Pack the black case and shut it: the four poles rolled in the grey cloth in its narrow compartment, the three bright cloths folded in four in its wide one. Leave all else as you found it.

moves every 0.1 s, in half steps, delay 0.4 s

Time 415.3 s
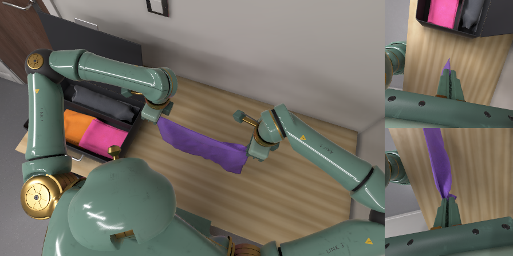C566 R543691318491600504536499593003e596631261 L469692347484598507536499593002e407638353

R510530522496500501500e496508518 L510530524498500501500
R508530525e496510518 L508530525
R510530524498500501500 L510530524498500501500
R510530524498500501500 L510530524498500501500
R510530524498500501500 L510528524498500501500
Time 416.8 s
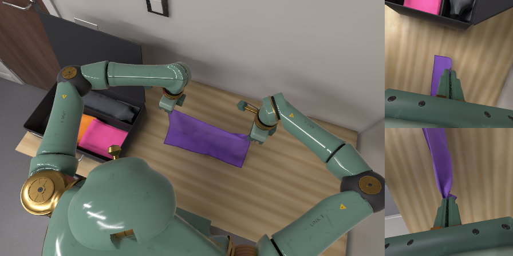C566 R551715338489599499535505593003e592642277 L477716367482598501535505593002e415658357

R512522530 L512522530e520528497
R512522530 L512522530
R510520528 L511522526
R506516519 L506516519
R504508511499500498500 L504508511
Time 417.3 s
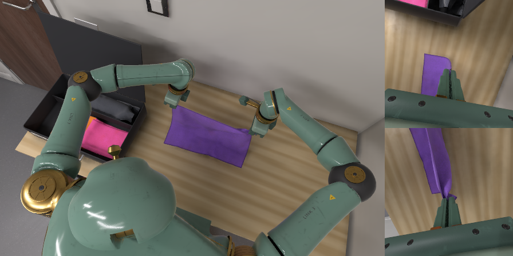C566 R555722347489599499535505593003e589646283 L481723376482598501535505593002e420663357

R503502503
R500500500 L500500500
hold
hold
hold
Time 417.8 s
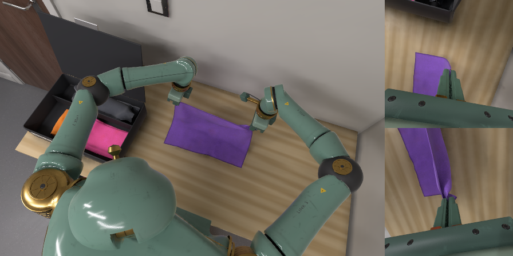C566 R557726353490599498535505593003e586650288 L483728381482598501535505593002e425669356

R502504499502500499500 L502502499502500499500
R505512503506500498500 L503508501504500499500
R508522506509502497500 L504518501508502497500
R509528508511502496500 L504526501511502496500
R507532502513502496500 L503528495515502495500
R503534495515502493500 L499530490515502495500
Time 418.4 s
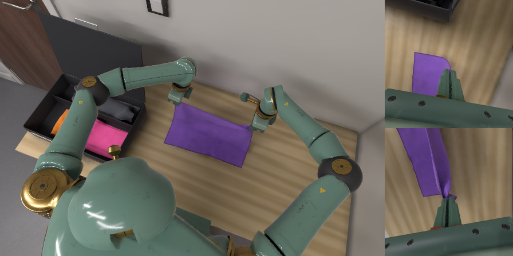C566 R557727353491600500535504593003e585650288 L483728382483599502535504594002e425669356

R496530487515502493500 L494528483515502493500
R492528477515500495500 L492526477513502494500
R489524472513500496500 L489524472511504496500
R488522470509502497500 L488524470509502497500
R488520470508502497500 L487522468509502495500
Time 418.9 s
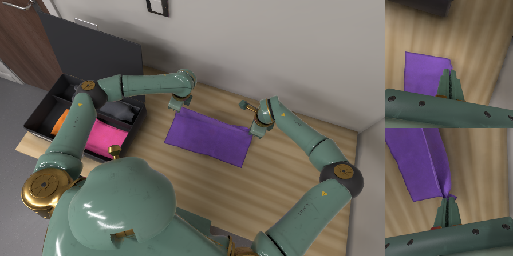C566 R559737353496599513537490592003e589655285 L483737380488598516537490592002e420675355

R487520468509500497500 L487520468507502496500
R487522468509500497500 L487520468508502497500
R487522468508500497500 L490522470508502497500
R488524470508500497500 L488524470508500497500
R489524472508502497500e503512495 L488526470508500497500
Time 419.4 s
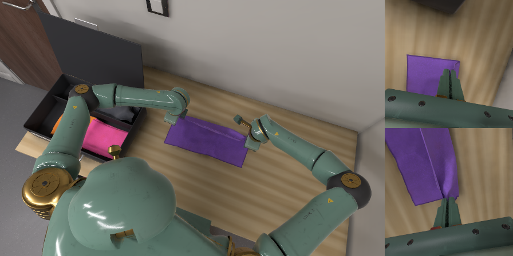C566 R556743346499598522537480591003e592657280 L481743373492597525538480590002e415678355

R488526470508502497500 L489524472508502497500
R488526470508500497500 L489526472508502497500
R489526472508500497500 L490526472508500497500
R489526472507502496500 L490524472508502497500
R489524472507502496500 L489524472508502497500
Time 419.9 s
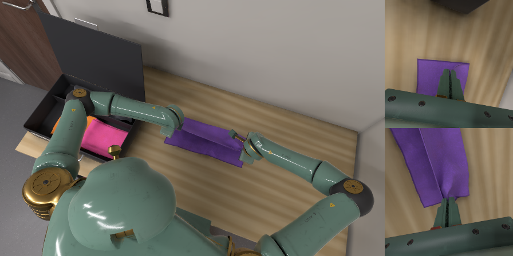C566 R553750338502596529537472588003e595660276 L478750365494595532539473588002e411683354

R489522474508500497500 L489522474507500496500
R492516482506500498500 L492516482505500496500
R496510489504500499500 L496510489504502499500
L497506492
R499500498
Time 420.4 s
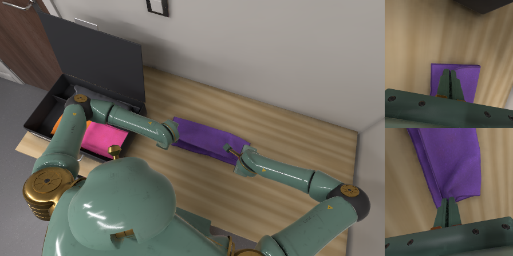C566 R549758330505593536537464586003e596667274 L474757356497592539539465585002e408689351

hold
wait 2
R500498500500500500515 L500498500500500500514
R500498500500500500513 L500496500
R499498498 L499496498
R498498494 L499496496
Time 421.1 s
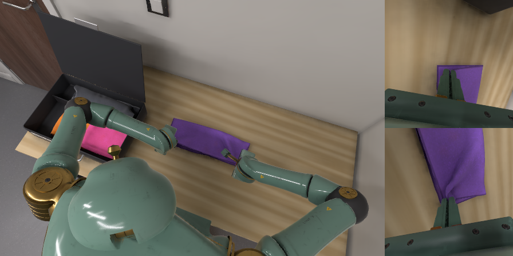C566 R549759328505592538537463585003e596668273 L474759355498591540539464584002e407690350

R497496492 L496498495
R498496494 L496496493
R498496494 L498490488498500501500
R498496494500500500505 L499482484496498501506
R497492492 L501472477492494501500
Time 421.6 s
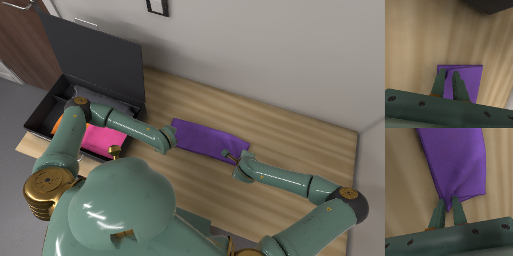C566 R549758328505592538537463585016e597668273 L473758354498591540539464584016e407690351

R496488489498500501500 L504464473487490500507
R496484487496500499500 L512464485486482496500
R497482484494500500500 L520468496485476494505
R501476483494500502500 L523472501485474492500
R503472482492500503503e507472489 L526472502487472492505
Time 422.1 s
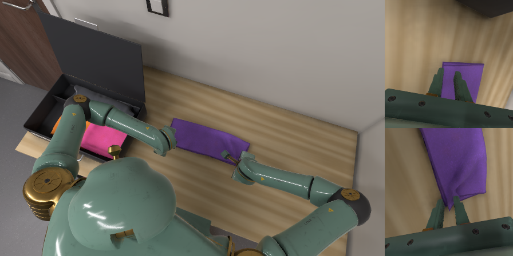C566 R548757326505593537537464586021e597667272 L474752349497594535536469588028e408687352

R507468483491500503500e507466489 L524470503487472492500
R511466484490500501500 L524472503487474492504
R514464485490498501500 L526480502489472491500
R516464486488498502505 L528488501491470492503
R516466486488500502500 L528496501494470496500
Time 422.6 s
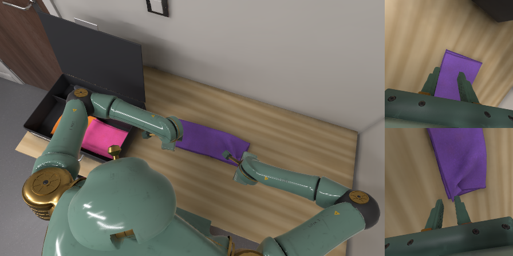C566 R548751322504595532537469588024e598663270 L479745349496597523513478597038e412682354

R516466486490500501500 L528500501495470497503
R518466485490500501500 L528502501497470497500
R523466486490500501500 L528502503497470497504
R525468485492500501500 L528504503497470497500
R525472485492500501504 L530502501497468497500
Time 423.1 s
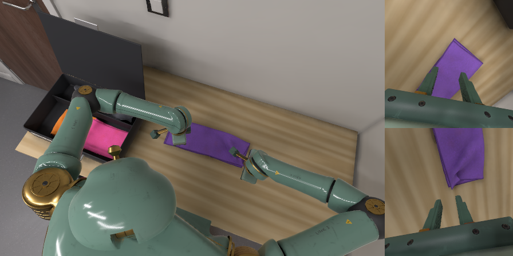C566 R553741318502597522537478591029e601654264 L487741350497599513484486598048e417679355

R527472485492500501500e507494470 L530502501497468497500
R528472484492500501500e509500465 L530502501497470497506
R527472485494500500500 L530502501497470497500
R527472485493500498500 L528502503497468497503
R527472485491500499500 L528504503497468497500
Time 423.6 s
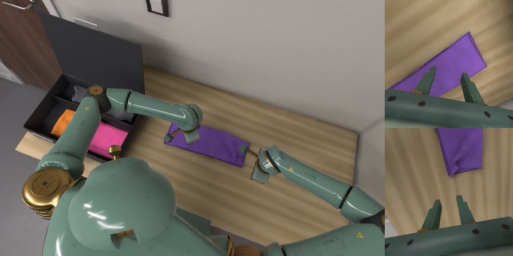C566 R560732313501599513537487592033e603649255 L496742351496600509452490587052e427679354

R527474485492500501503 L530502501497470497503
R527474485492500501500 L530502501497470497500
R525474485494500500494e505508477 L530502502497470497503
R521478489494500500500 L530502502497470497500
R518482490494500500500 L530502501499470496500
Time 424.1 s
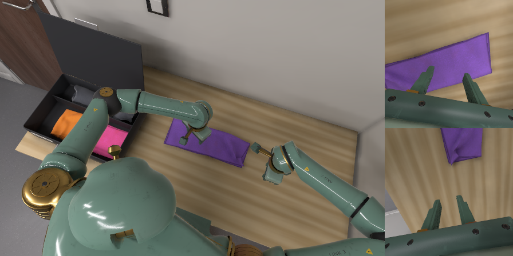C566 R567725310501600507536493593033e604648248 L503744351497600505430494572064e433679353

R514486491 L528504501499470496500
R510488492497500499500 L526502502497472497503
R507492496 L519500500497480497500
R504496499498500501500 L511500501499488498500
R502498499 L504500501499494498500
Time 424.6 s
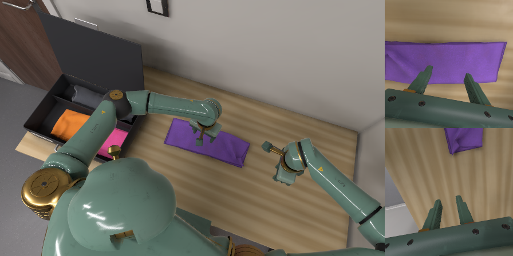C566 R573719307500600502536498593030e605648243 L512744352498600502413498548067e441678350

hold
hold
hold
hold
hold
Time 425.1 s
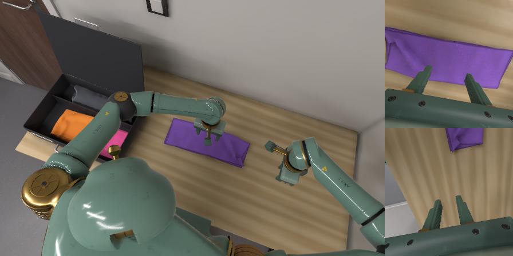C566 R574717306500600500536500593030e605647241 L516745353500600500407500535070e445678349

R497498499
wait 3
L500504500
L500512500
L502524499500498500500
L502532499500496500500
L500538500502496499500
L500540500
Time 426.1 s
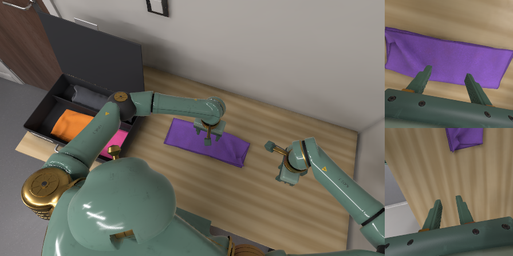C566 R574717306500600500536500593030e605647241 L516746353500600500407500536070e445679348

L501538502500496500500
L503534501500496500500
L502526499
L500516500502498499500
L498506501
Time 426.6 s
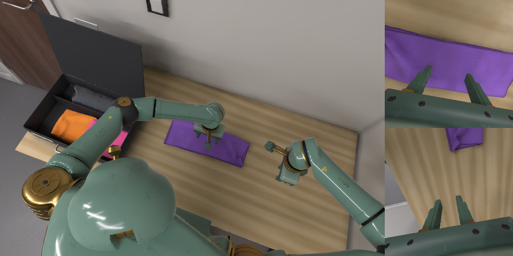C566 R574717306500600500536500593030e605647241 L516754353500600500406500533070e446684346

hold
hold
hold
L500500500
L500504500
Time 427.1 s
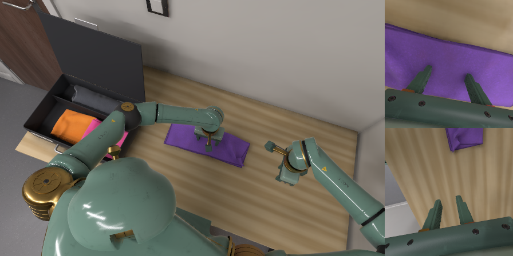C566 R574717306500600500536500593030e605647241 L516761353500600500405500531070e447688345

L499506498
L499506498
L499506498
L499506498
L499506498498500501495
hold
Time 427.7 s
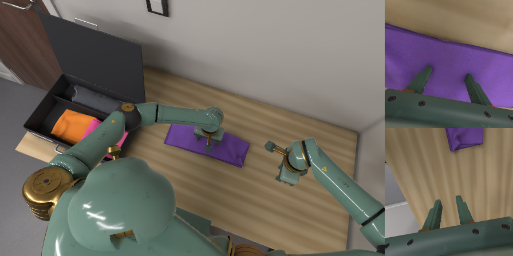C566 R574717306500600500536500593030e605647241 L516762353500600501405500531070e447688344

L499508498
hold
L499506498500500500494
hold
hold
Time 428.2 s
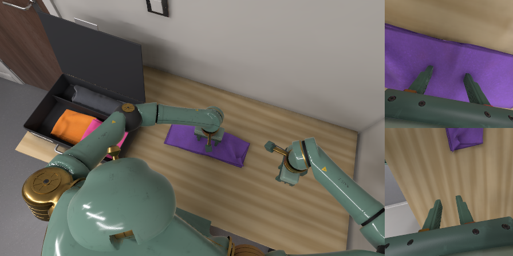C566 R574717306500600500536500593030e605647241 L516762353499600500405499531065e447688344

hold
L499506498500500500495
hold
hold
hold
L497506499499500498495
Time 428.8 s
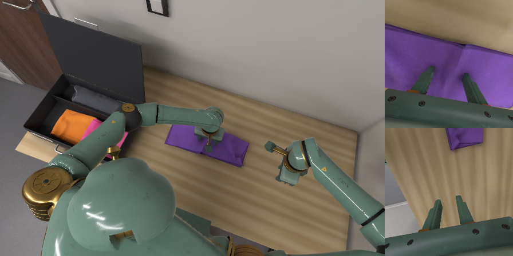C566 R574717306500600500536500593030e605647241 L516762353500600501405499531055e448688344

hold
hold
hold
L500508500498500501494
hold
L499506498500500500500
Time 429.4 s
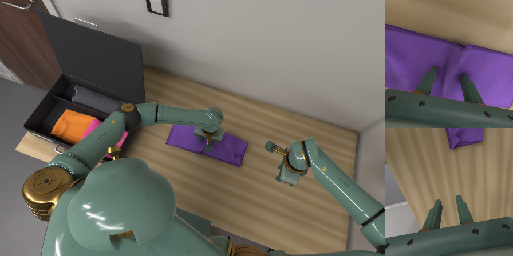C566 R574717306500600500536500593030e605647241 L516762353500600501405500531050e447688344

hold
L497506499500500500495
hold
hold
hold
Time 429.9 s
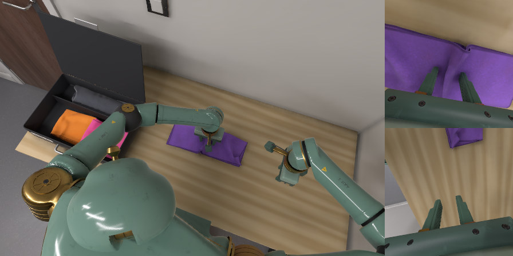C566 R574717306500600500536500593030e605647241 L516762353500600501405500531044e447688344

L499506498500500500495
hold
hold
hold
L499508498498500501495
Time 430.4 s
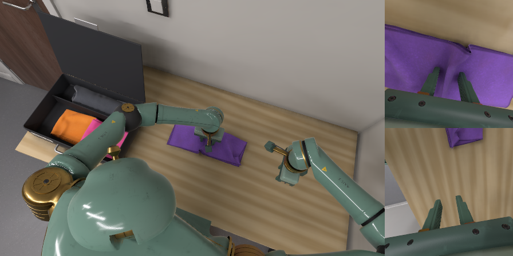C566 R574717306500600500536500593030e605647241 L516762353500600501405500531034e447688344

hold
L497506499
hold
L500506500500500500494
hold
L497506499
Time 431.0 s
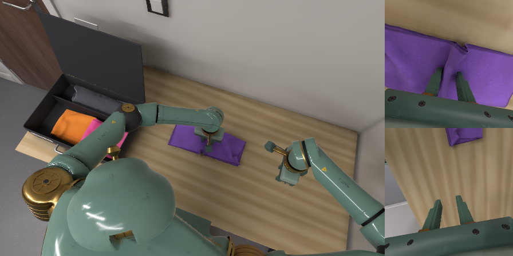C566 R574717306500600500536500593030e605647241 L516762353500600500405499531030e448688344

hold
L497508499500500500496
hold
L499506498
hold
L497506499500500500494
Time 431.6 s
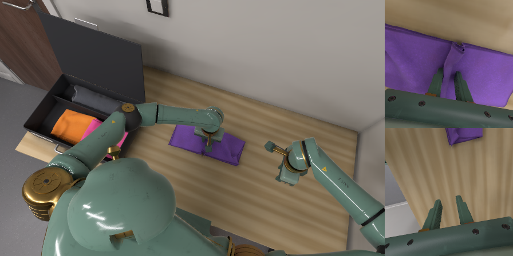C566 R574717306500600500536500593030e605647241 L516762353500600501405500531020e447688344

hold
hold
hold
L499508498498500501495
hold
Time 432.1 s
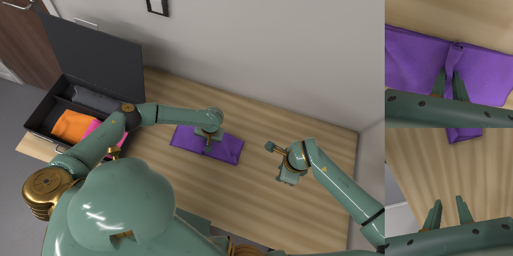C566 R574717306500600500536500593030e605647241 L516762353500600501405500531015e447688344

hold
L499506498
L497506499500500500496
hold
hold
hold
